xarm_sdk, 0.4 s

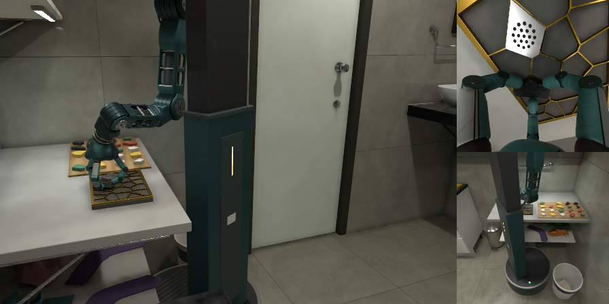R 91 312 22, -1 1 -100, -100 -10 1, 39, tips 0 -28 136, 23 13 137, -25 14 136. Base. Camera -887 925 470, 59 -75 -29, -78 -62 1
arm.set_servo_cartesian([91.0, 311.9, 21.9, 179.4, 0.8, -84.5])
arm.set_gripper_position(223)
arm.move_thumb(0.0, -27.7, 135.7)
arm.move_index(22.9, 13.2, 136.8)
arm.move_middle(-25.0, 14.4, 136.3)
base.move(0.0, 0.0, 0.0)

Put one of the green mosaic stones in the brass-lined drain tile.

arm.set_servo_cartesian([97.5, 307.4, 37.4, 179.4, 0.7, -86.2])
arm.set_gripper_position(206)
arm.move_thumb(0.0, -25.1, 136.7)
arm.move_index(21.8, 12.7, 136.8)
arm.move_middle(-22.9, 13.5, 136.3)
base.move(0.1, 0.0, 0.0)
